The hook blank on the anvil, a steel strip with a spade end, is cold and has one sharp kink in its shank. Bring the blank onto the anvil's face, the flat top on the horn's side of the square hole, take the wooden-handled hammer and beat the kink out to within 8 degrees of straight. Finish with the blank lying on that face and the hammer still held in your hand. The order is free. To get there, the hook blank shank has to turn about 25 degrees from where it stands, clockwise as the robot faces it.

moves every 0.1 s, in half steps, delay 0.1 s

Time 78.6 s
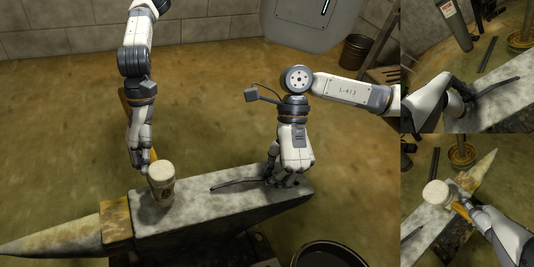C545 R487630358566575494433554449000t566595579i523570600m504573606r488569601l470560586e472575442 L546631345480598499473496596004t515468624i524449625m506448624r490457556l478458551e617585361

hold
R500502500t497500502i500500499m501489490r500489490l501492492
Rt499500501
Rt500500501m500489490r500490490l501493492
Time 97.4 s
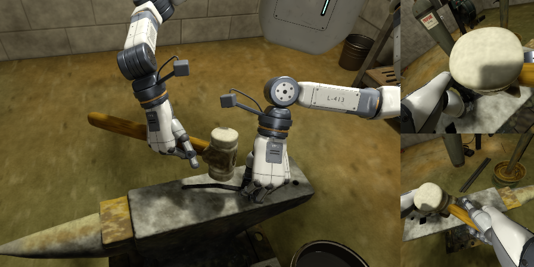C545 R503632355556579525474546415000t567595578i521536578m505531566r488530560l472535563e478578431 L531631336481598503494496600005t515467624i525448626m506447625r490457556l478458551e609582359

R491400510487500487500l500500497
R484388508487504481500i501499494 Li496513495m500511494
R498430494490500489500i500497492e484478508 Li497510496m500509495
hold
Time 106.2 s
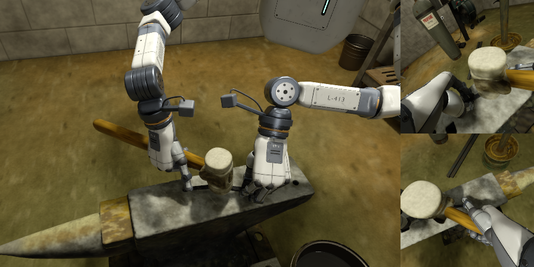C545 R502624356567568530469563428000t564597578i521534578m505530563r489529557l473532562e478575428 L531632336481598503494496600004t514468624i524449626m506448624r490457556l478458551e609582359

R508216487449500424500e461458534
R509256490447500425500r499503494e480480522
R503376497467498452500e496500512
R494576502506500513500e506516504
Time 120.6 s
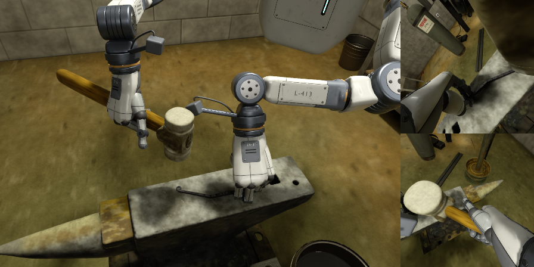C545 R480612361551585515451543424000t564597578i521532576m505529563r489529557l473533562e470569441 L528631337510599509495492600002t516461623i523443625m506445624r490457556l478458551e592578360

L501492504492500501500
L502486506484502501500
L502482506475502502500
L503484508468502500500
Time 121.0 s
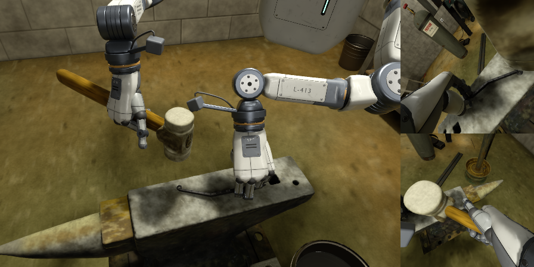C545 R480612361551585515451543424000t564597578i521532576m505529563r489529557l473533562e470569441 L528629337509600498496502600002t515461623i523443625m506446624r490457556l478458551e592578360

L501490508466504501500
L501496508466504501500
L503500509466502501500t500488495m499506497
L503500509466502501500t500486495i499507498m499507497
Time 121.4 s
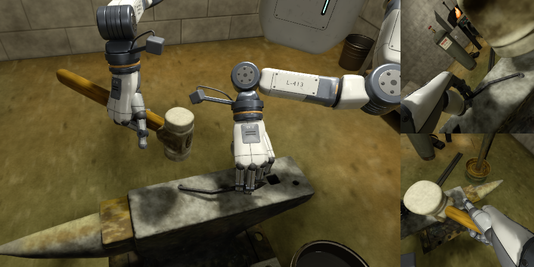C545 R480612361551585515451543424000t564597578i521532576m505529563r489529557l473533562e470569441 L528627338509596472498528596002t515461623i523444625m506446624r490457556l478458551e591580361

L503500508466504501500t501484494m499508497
L503502508465504501500m500508496e489506510
L503502508466502501500i499508497
L503500508466502501500t501484494
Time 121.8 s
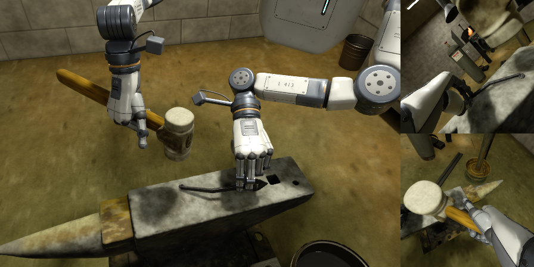C545 R480612361551585515451543424000t564597578i521532576m505529563r489529557l473533562e470569441 L529627338507585448500552586001t515461623i523444625m507446624r490457556l478458551e589582364

L503502508466504501500
L504502505466504501500
L504504505466502501500e495528529
L504504507465502503500
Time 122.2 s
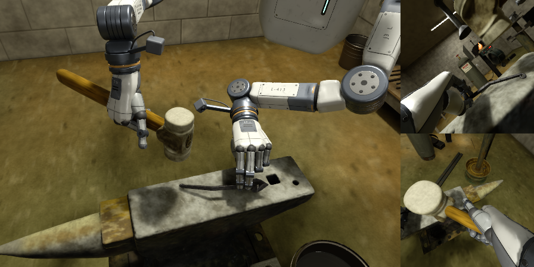C545 R480612361551585515451543424000t564597578i521532576m505529563r489529557l473533562e470569441 L529627339504570428501572570001t515461623i524445625m507446624r490457556l478458551e587586369

L503508508465504501500e496532539
L502512506466504501500e495532542
L504516505473502501500e494528540
L503512503481502500500e495520529
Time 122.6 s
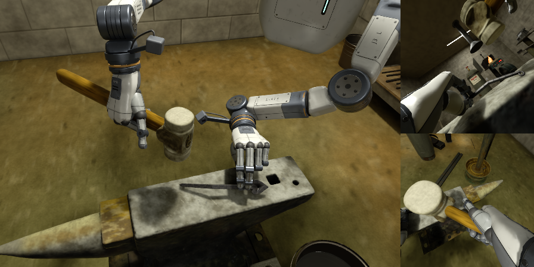C545 R480612361551585515451543424000t564597578i521532576m505529563r489529557l473533562e470568441 L529629339502550414501586550001t515461623i524444625m507446624r490457556l478458551e586593377

L501506502
L501502502498500501500
hold
hold
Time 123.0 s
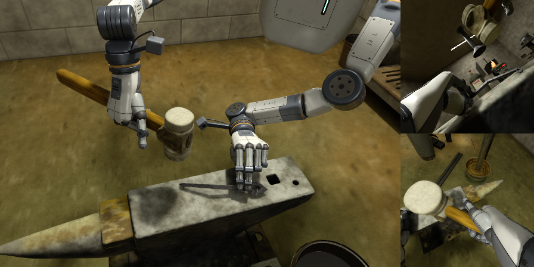C545 R480612361551585515451543424000t564597578i521532576m505529563r489529557l473533562e470569441 L529630340501547412501588547001t515461623i524444625m507446624r490457556l478458551e585594379

hold
hold
L502498499
L502496499
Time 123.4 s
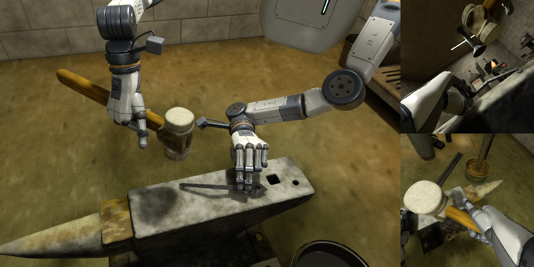C545 R480612361551585515451543424000t564597578i521532576m505529563r489529557l473533562e470569441 L529630340501547412501588547001t516461623i524444625m507446624r490457556l478458551e585594379

hold
hold
hold
R496488501 L503496501506500498500
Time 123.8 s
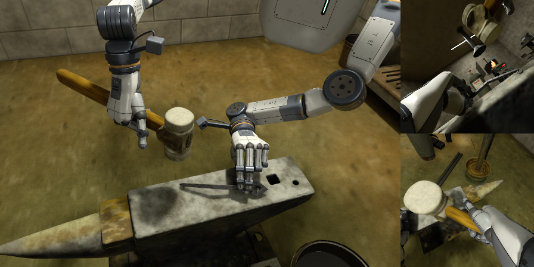C545 R480612361551585515451543424000t564597578i521532576m505529563r489529557l473533562e470569441 L530630339501547412501588547001t515461623i524444625m507446624r490457556l478458551e586594379

R490488501 L504492501514500497500e520498485
R482486504 L506490500523500499500e532500481
R479484505 L508490499531500498500e536502482
R477484506 L508490499533500497500e537502483
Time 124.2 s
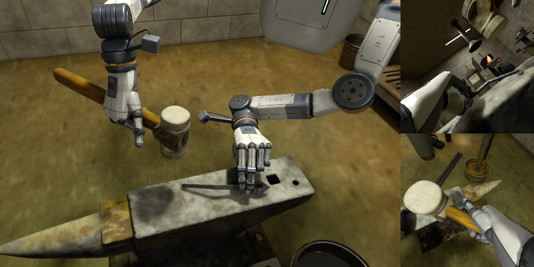C545 R477611362550585515451543424000t564597578i521532576m505529563r489529557l473533562e469568442 L531629340502561421503579561001t515461623i524444625m507446624r490457556l478458551e592594375

R475484506 L508490497533500497500e532504489
R475484506 L506494498533500497500e530506494
R477482506 L508494497533500497500
R482484504 L508494497533500497500
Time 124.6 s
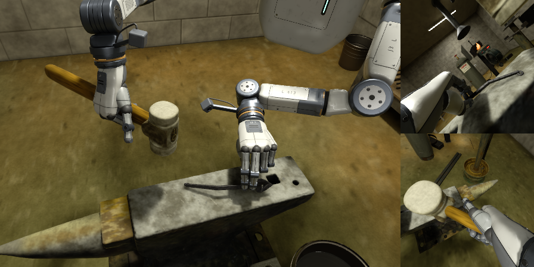C545 R472610364551585515451543424000t564597578i521532576m505529563r489529557l473533562e469567442 L532628340504579439505561579001t515461623i524444625m507446624r490457556l478458551e598594373

R488486502 L508496497533500497500
L508498497532500495500
L508496497533500497500
R500490500 L508496497533500497500
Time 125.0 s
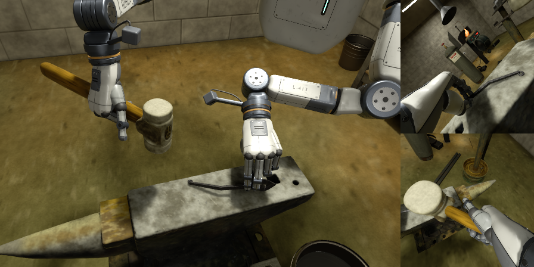C545 R470609364551585515451543424000t564597578i521532576m505529563r489529557l473533562e469566442 L534629340507592461506539592001t515461623i524444625m507446624r490457556l478458551e601593370

L508498497533500497500
L508498497533500497500
L508498497533500497500t502483493m498509496
L508502497533500497500e500488487
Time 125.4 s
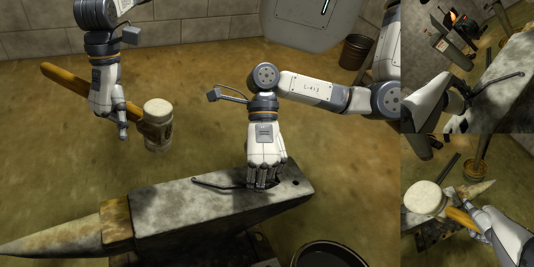C545 R470609364551585515451543424000t564597578i521532576m505529563r489529557l473533562e469566443 L535629340509599486507514599001t515461623i524444625m507446624r490457556l478458551e602592368

L508506497533500497500e501484483
L506508498527500497500e499486485
L504506499518500498500t501487495i499505498m500506497
L502502499510500499500t500496499i500502500m500502499
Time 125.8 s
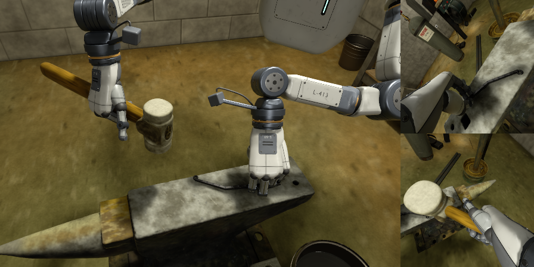C545 R470609364551585515451543424000t564597578i521532576m505529563r489529557l473533562e469566443 L536631340511599506507493600001t515461623i524444625m505446625r490457556l478458551e602589366

L502500499t500501500i500499500m500499500
Lt500503500i500497500m500497500
Lt500505500i500495500m500495500
Lt500508500i500492500m500490500r500502503l501502502
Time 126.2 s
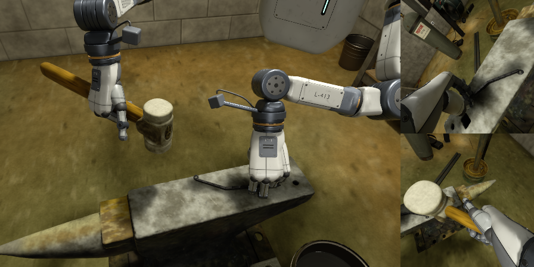C545 R470609364551585515451543424000t564597578i521532576m505529563r489529557l473533562e469566443 L537631340512599508507492599007t515464623i524441625m505443625r490457556l478458551e602589366

Lt500507501i500494500m501492500r500501503l500501503
Li500497500r500502507l501502506
Ll500501503
Lr500500504l501502503
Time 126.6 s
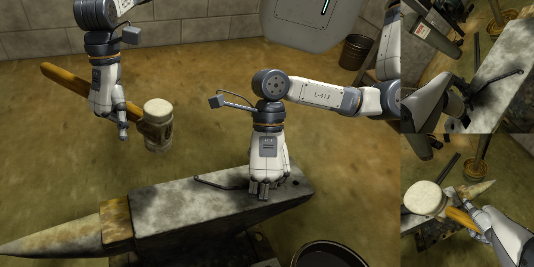C545 R470609364551585515451543424000t564597578i521532576m505529563r489529557l473533562e469566443 L537631340512599507507492599021t515471624i524435625m506435625r490459562l478460556e602589366

Lr500500502l501501503
Lr500500502
hold
Lr500500502
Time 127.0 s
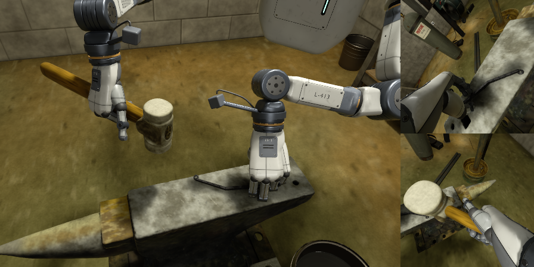C545 R470609364551585515451543424000t564597578i521532576m505529563r489529557l473533562e469566443 L537631340512599507507492599021t515471624i524435625m506435625r490459565l479461559e602589366

hold
hold
L494498500501498502500
L487498498499494504500
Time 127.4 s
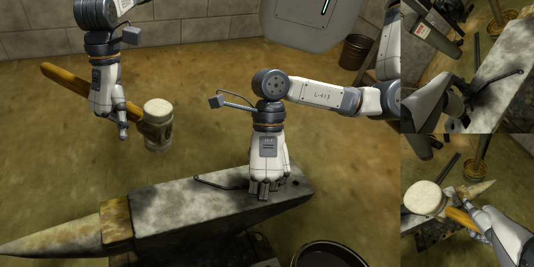C545 R470609364551585515451543424000t564597578i521532576m505529563r489529557l473533562e469566443 L536631340511599508506492599021t515471624i524435625m506435625r490459566l479461559e602589366

L478500497501492508500
L472502497499490511500
L470502498499490509500
L468502498499490509500
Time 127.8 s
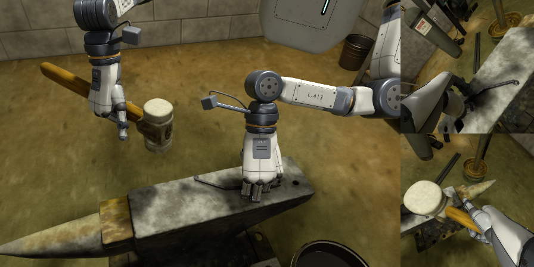C545 R470609364551585515451543424000t564597578i521532576m505529563r489529557l473533562e469566443 L530631340504600508500492600021t515471624i524435625m506435625r490459566l479461559e597589367

L474502498501490508500
L483504499500494506500
hold
hold
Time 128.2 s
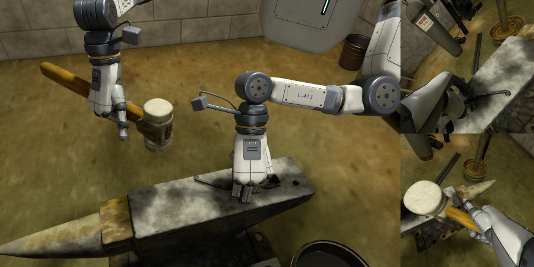C545 R470609364551585515451543424000t564597578i521532576m505529563r489529557l473533562e469566443 L526632339500600508495492600020t515471624i524436625m506435625r490459566l479461559e594589368

hold
Lt500495500i500503500m500504500
hold
Lt500495500i500504500m500504500
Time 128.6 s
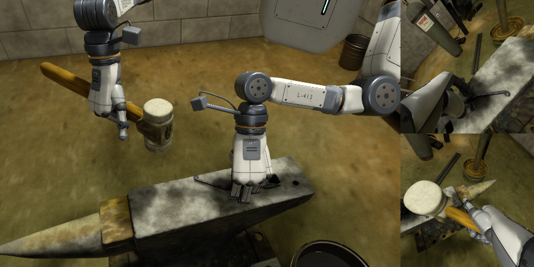C545 R470609364551585515451543424000t564597578i521532576m505529563r489529557l473533562e469566443 L525632339499600508495492600015t515468624i524438625m506438625r490459566l479461559e594589368

Lt500495500i500504500m500504500
Li500504500m500504500
Lt500495500i500504500m500504500
Lt500495500i500504500m500504500
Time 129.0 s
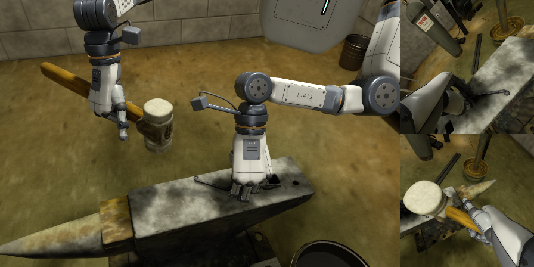C545 R470609364551585515451543424000t564597578i521532576m505529563r489529557l473533562e469566443 L526632339499600508496492600006t516464625i524443625m506442625r490459566l479461559e594589368

Lt499501499i500504500m500504500
Lt499501499i500499500m500505500
Lt500494498i499501499m500501499
Lt501485496i499503499m500502498r500500497l500499498
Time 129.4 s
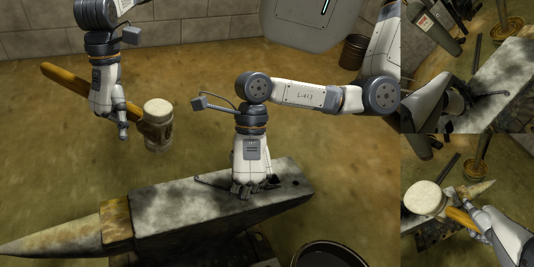C545 R470609364551585515451543424000t564597578i521532576m505529563r489529557l473533562e469566443 L526632339500600508496492600004t515464624i524444625m506446625r490459566l479461559e594589368

L501500502t502479493i499507498m499505497l501500497
Lt502480493i499508497m499508496r500500497
Lt502482494i498509497r500500497l501499497
Lr500500497l501500497
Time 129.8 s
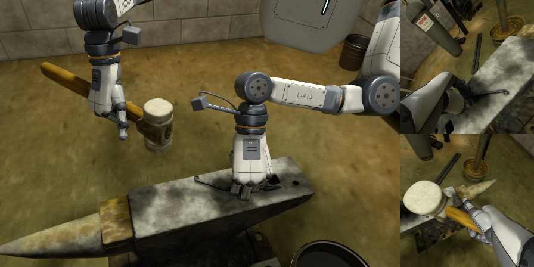C545 R470609364551585515451543424000t564597578i521532576m505529563r489529557l473533562e469566443 L526632339500600508495492600001t515460624i524444625m506444625r490459563l479461556e594589368

Lt502483493
Lr500500497l500500498
hold
hold
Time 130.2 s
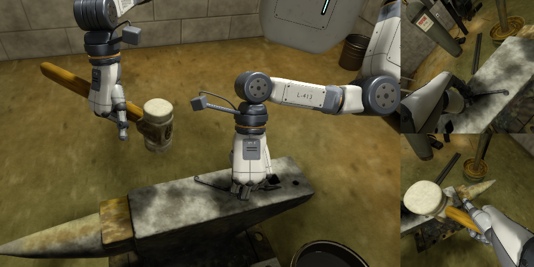C545 R470609364551585515451543424000t564597578i521532576m505529563r489529557l473533562e469566443 L525632339500600508496492600001t515460624i523444625m506444625r490459559l479461553e594589368

L503496501494500500500r500499497l500499498
L503490503484500501500
L502484506474500505500
L503484508468500506500
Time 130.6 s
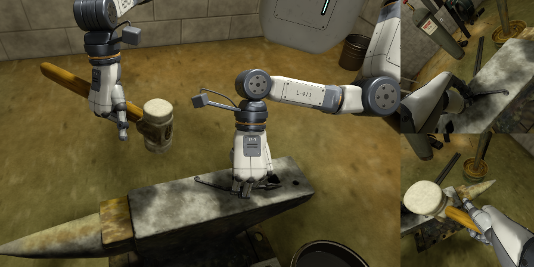C545 R470609364551585515451543424000t564597578i521532576m505529563r489529557l473533562e469566443 L526630339498600497496503600001t515460624i523444625m506444625r490459557l479460551e595590369

L503490508464500506500i499509496r500499499l500499500
L503496508463502504500
L503496508463502504500
L503498508464502506500e506506506
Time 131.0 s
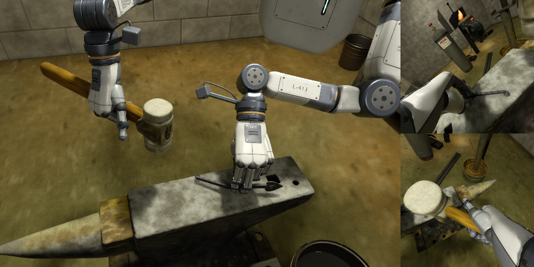C545 R470609364551585515451543424000t564597578i521532576m505529563r489529557l473533562e469566443 L526629340494595471496529596001t515460624i524445625m506444625r490458556l478459551e597593371

L503498508464502506500e504504505
L504498507466500505500
L503500508466500505500
L503500508466502505500
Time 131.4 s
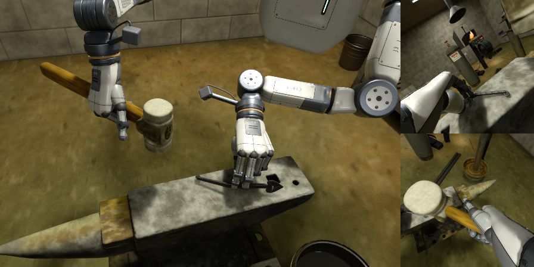C545 R470609364551585515451543424000t564597578i521532576m505529563r489529557l473533562e469566443 L526628340490584447495553585001t515460624i524445625m506444625r490458556l478459551e598594373

L503500508464502506500
L502500506464500506500
L502500506466500505500
L504502505466502505500e494516527
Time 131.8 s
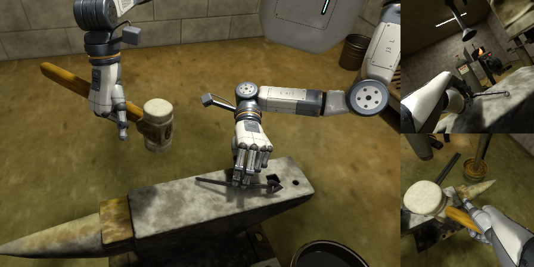C545 R470609364551585515451543424000t564597578i521532576m505529563r489529557l473533562e469566443 L527628341486566426493573568001t515460624i524445625m506444625r490458556l478459551e596596377

L504504505464502506500
L504506505466500505500e489518537
L502506506472500503500
L504508505480502503500
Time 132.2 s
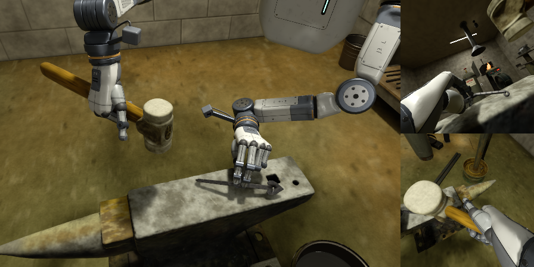C545 R470609364551585515451543424000t564597578i521532576m505529563r489529557l473533562e469566443 L527628341483546413490587548001t515460624i524445625m506444625r490458556l478459551e594600384

L503502501490502501500
hold
hold
hold
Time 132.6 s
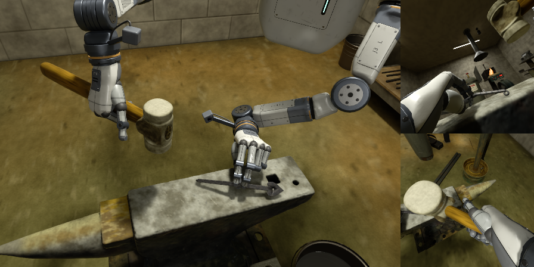C545 R470609364551585515451543424000t564597578i521532576m505529563r489529557l473533562e469566443 L527629341482542411490589544001t515460624i524445625m506444625r490458556l478459551e593600385

L501502502499500503500t503483494m499509495r499499500
L501506502499500504500
hold
L502502499t502487495i498506498m500506497
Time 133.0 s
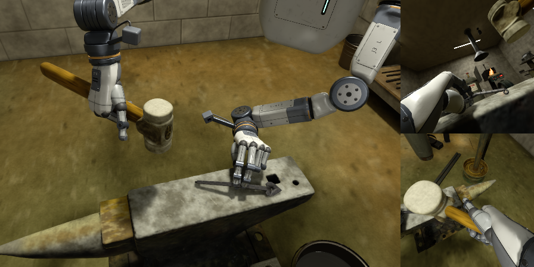C545 R470609364551585515451543424000t564597578i521532576m505529563r489529557l473533562e469566443 L527629341481541411488589543001t516461624i524445625m505445624r489457556l478459551e593600386

Lt500495498i499502499m500502499
Lt500501500i500499500m500499500
Lt500503500i501497500m500497500
Lt500505500i501495500m500495500
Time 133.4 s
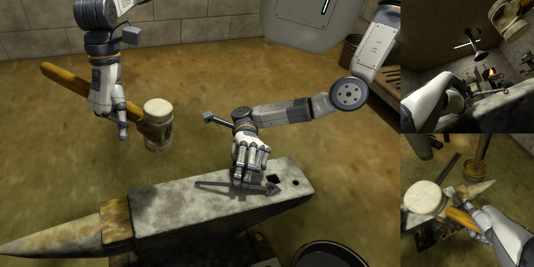C545 R470609364551585515451543424000t564597578i521532576m505529563r489529557l473533562e469566443 L527630341481541411488589544004t516462624i524442625m506443625r489457556l478459551e593600386

Lt500507500i500495500m500494500r501502504l500501501
Lt500505500i500497500m501496501r500501504l501502505
Li499499500r500501505l500501504
Lt499504500r500500502l500501503
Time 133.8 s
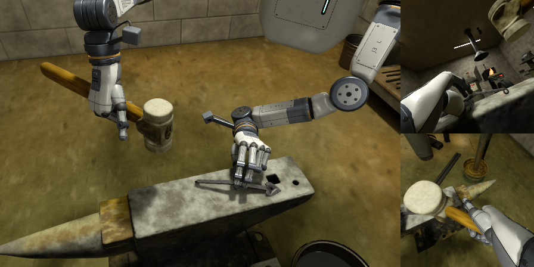C545 R470609364551585515451543424000t564597578i521532576m505529563r489529557l473533562e469566443 L527630341481541411488589544012t516465624i524438625m506438625r490458560l478460555e593600386

Lt499504501r500500502l500500502
Lt499505501r500500502
L501502502l501500502
Lt499506501r500500502
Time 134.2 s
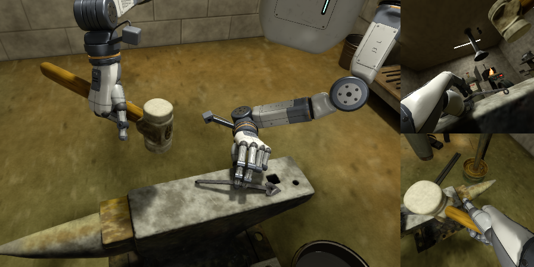C545 R470609364551585515451543424000t564597578i521532576m505529563r489529557l473533562e469566443 L527630341481541411488589544013t515466624i524438625m507438625r490458563l478460557e593600386

Lr500500502l501500502
hold
L501502504t499507501r500501501l500500502
L501500510r500501501
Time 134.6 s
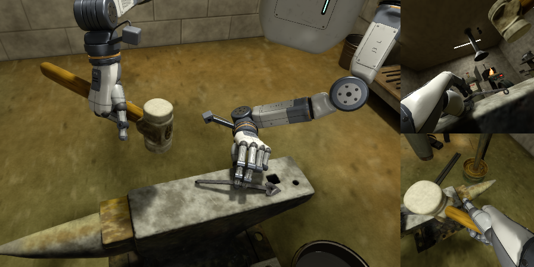C545 R470609364551585515451543424000t564597578i521532576m505529563r489529557l473533562e469566443 L527629341481541411488589544013t515466624i524438625m507438625r490459565l479461559e593600386

L501500516t499508501
L503498522r500501501e506510517
L503498527t499507501e509512520
L503494520506500500500e513510513
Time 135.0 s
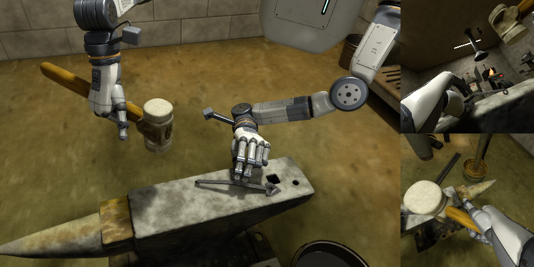C545 R470609364551585515451543424000t564597578i521532576m505529563r489529557l473533562e469566443 L527629345481541411488589544016t515469624i524438625m507438625r490460566l478461560e594602388

L504490513512500498500e518506502
L506482511518500496500e525504494
L506476511524500496500t500499500i500499500m500499500e526502489
L510476509530500494500t501496500e527500485
